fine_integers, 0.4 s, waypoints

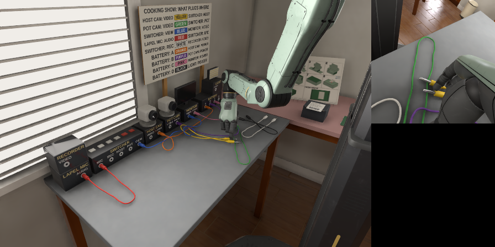R 352 -258 36, -10 -23 -97, -19 96 -21, 50, tips 19 9 149, 19 104 150, 8 52 90, -14 49 79. Base. Camera 24 727 635, 46 -75 -48, -85 -53 1
35176,-25771,3614,2755,-29929,3346,4993,1935,876,14857,1946,10350,14980,781,5208,8965,-1372,4881,7921,0,0,0

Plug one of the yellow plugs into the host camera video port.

34181,-26194,3044,2751,-29928,3355,4986,1915,880,14860,1952,10347,14983,780,5209,8975,-1370,4847,7887,-12,1,0
